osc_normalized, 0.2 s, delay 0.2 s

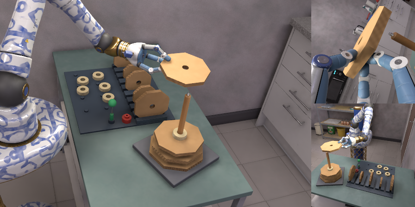R 588 20 374, 70 -71 0, 4 4 -100, 11, tips 0 -18 147, 8 7 143, -9 7 144. Base. Camera 43 -947 1091, 37 68 -63, 91 -39 11

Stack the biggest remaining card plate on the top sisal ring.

[0.003, -0.011, -0.009, 0.000, 0.000, 0.000, 1.00, 0.000, 0.000, 0.000, 0.000, 0.000, 0.000, 0.000, 0.000, 0.000, 0.000, 0.000, 0.000]
